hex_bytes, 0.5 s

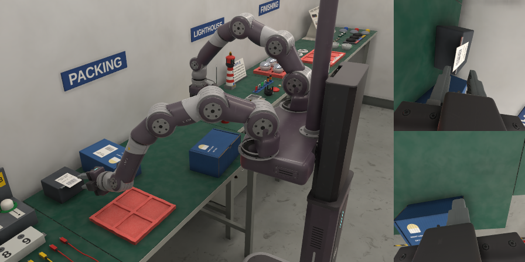R -10 722 1576, -1 100 1, 48 0 87, 0. L -451 806 1141, -78 34 53, -28 -94 20, 32. Base. Camera 911, -2 47 88, 100 3 0

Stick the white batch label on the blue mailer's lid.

805800802800800800FFF82B7F6A1C7F58267FFA90800800800
